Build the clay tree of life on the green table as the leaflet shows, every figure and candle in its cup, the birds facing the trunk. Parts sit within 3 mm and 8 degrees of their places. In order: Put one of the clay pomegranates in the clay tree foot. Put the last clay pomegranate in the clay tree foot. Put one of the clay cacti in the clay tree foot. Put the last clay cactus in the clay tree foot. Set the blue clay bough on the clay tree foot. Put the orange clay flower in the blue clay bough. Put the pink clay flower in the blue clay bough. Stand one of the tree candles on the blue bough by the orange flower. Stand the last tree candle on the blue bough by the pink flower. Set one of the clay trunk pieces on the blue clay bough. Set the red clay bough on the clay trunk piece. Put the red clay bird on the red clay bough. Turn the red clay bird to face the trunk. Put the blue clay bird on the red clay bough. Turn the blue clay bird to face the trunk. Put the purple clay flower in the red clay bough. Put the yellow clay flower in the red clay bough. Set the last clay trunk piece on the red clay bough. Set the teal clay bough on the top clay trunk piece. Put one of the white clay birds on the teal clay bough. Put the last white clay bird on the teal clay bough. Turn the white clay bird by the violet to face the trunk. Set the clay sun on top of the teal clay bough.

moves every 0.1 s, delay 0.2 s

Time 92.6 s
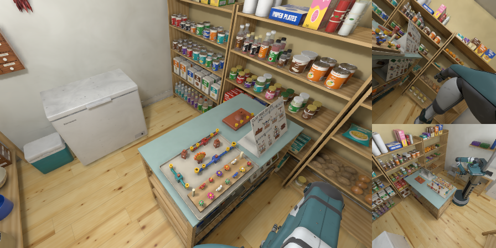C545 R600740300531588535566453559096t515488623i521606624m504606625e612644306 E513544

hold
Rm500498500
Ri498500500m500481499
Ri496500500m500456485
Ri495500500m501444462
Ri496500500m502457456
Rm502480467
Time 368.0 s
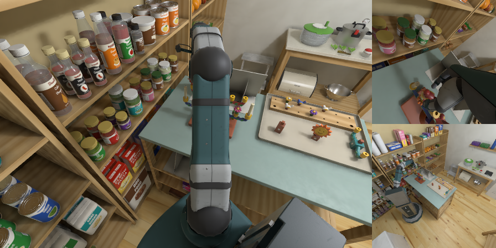C549 R512633435493594466509535593021t515522625i515572626m506544573e517561337 E460549

R499501502487494499500
R499501501492496500500
R499500500496497500500
R500500499498499500500
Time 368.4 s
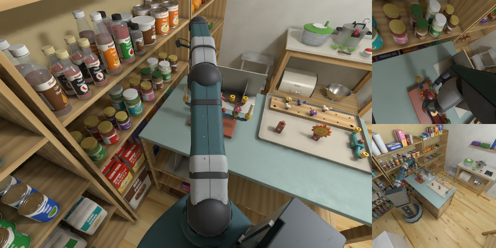C549 R512633435501582443499557582020t515522625i515572626m506544574e517579352 E460549

R500500500
hold
hold
Rt500506500i500494500
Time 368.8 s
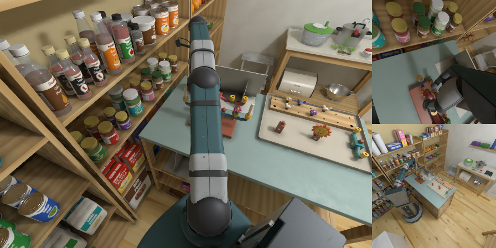C549 R512633435502580440497560580020t515522625i515572626m506544574e516584355 E460549

hold
Rt500506500i500494500
Rt500506500i500494500
Rt500505500i500494500
Rt500505500i500493500
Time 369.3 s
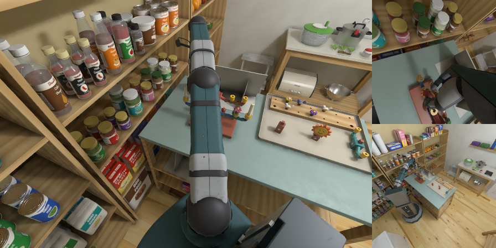C549 R512633435502580440497560580013t515527625i515567626m506544574e516584355 E460549

Rt500506500i501493500
Rt500503499i501496499
Rt500506498i501495498m500500497
hold
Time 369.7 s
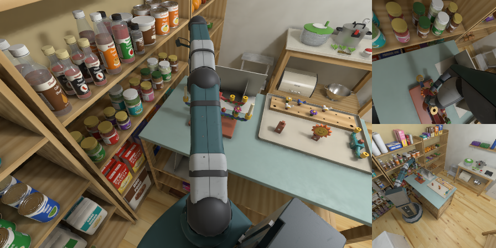C549 R512633435502580440497560580006t515531625i515561626m506544574e516584355 E460549

Rt501509498i501492498m500500497
Rm500500497
hold
Rm500500497
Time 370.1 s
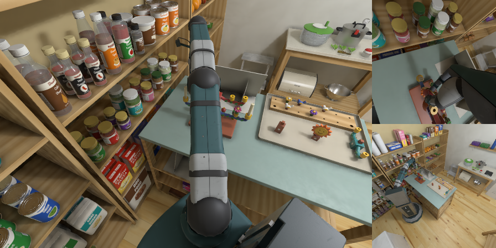C549 R512633435502580440497560580005t515532625i516561626m506544572e516584355 E460549

hold
R499500500500494500500
R498500500500485500500
R496500499500476500500
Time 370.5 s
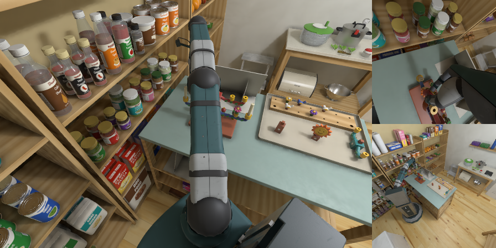C549 R512633435502580440497560580005t515532625i516560626m507544569e516584355 E460549

R496500499500471500500
R495500498500467500500
R495500497500463500500
R495499496500460500500
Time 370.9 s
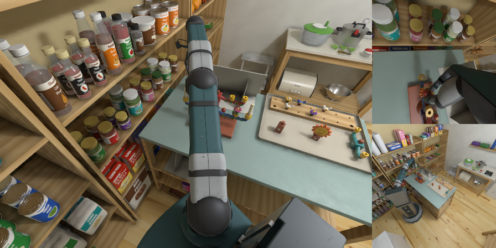C549 R512633435521580444473560575005t515532625i516560626m507544568e515585356 E460549

R495499495500457500500
R496500495500456500500
R496500494500455500500
R498500493500454500500
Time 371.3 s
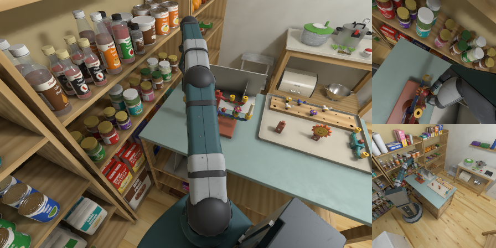C549 R511633435545580460440560553005t515532625i516560626m507544568e512581354 E460549

R499499493500454500500
R500499493500455500500
R500500493500456500500
R501500493500459500500
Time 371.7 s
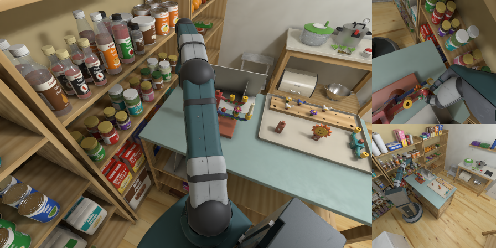C549 R510633433560580497420560504005t515532625i516560626m507544568e510573348 E460549

R502500494499461500500
R503500496499464500500
R504500497500468500500
R503499497500472500500
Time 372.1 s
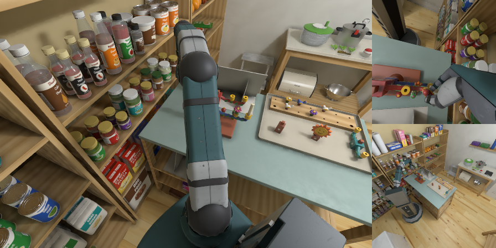C549 R510633432551580533433560457005t515532625i516560626m507544568e511565342 E460549

R503499497500475500500
R502500498500481500500
hold
hold
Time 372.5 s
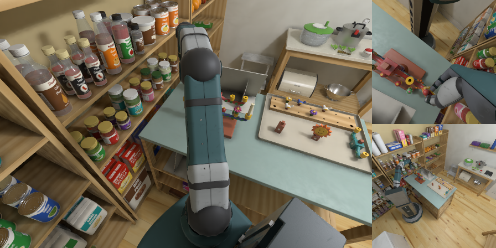C549 R511632431529580553462560430005t515532625i516560626m507544568e512561338 E460549

hold
hold
hold
Rt500504499i500496499
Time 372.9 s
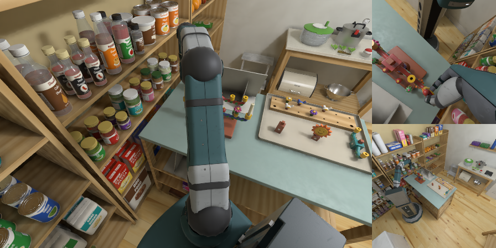C549 R511633431524580555468560427005t515532625i516560626m507544568e512561337 E460549

Rt501500500i500499500
Rt500498500i500502500
Rt500496500i500504500
Rt500490499i500511499m500500502
Rt500484499i500516499
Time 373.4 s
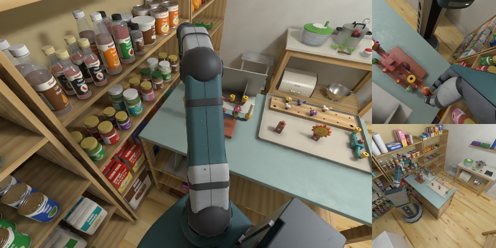C549 R511633431525580555467560427006t515531625i515561626m507544568e512561337 E460549

Rt500488499i500513499m500500502
Rt500494500i500507500m500500502
Rm500499504
hold
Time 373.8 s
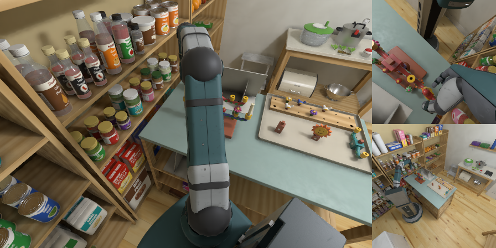C549 R511633431525580555467560427027t515518624i516575625m507544570e512561337 E460549

R500495500i500499500
R500487500
R499482497501502500500
R496481493502505500500
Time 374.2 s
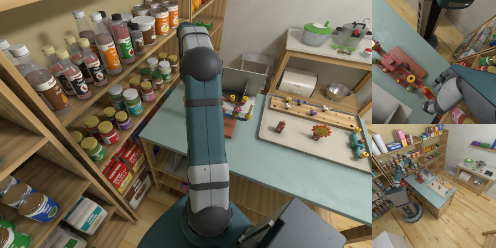C549 R511631431525580555467560427028t515517625i516577626m507543574e512560337 E460549

R493486487503508500500
R490495482504512501500
R488503478505515502500
R488506477505516502500
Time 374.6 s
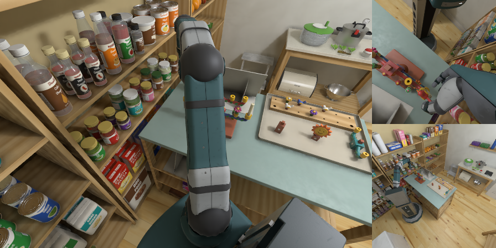C549 R509625427529578556461563433028t515517625i516576626m507543574e512557333 E460549

R488508476505516503500
R487509477505515503500
R487510477505515503500
R487510477505515504500
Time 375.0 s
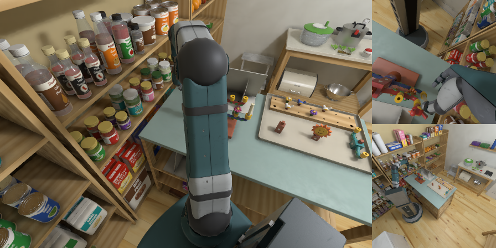C549 R504628417539575554445566449028t515517625i516576626m507543574e511550322 E460549

R488510478505515504500
R488508480504513504500
R490507483503511504500
R492506486502509503500
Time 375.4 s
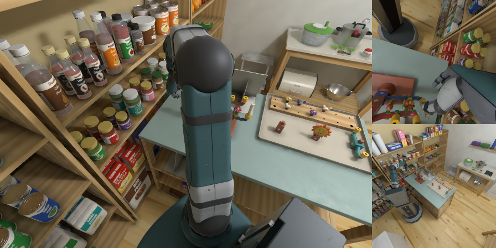C549 R500631409546573550433566465028t515517625i516576626m507543574e510545313 E460549

R493505489502507503500
R495503493501505502500
R497501496
hold
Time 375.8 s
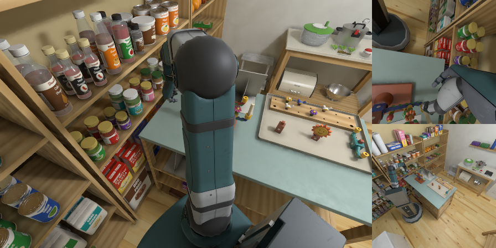C549 R497634402549574547425563479028t515517625i516576626m507543574e510543308 E460549

R499500500500500500500
R500500500
hold
B499500502
B496500509
B492500519
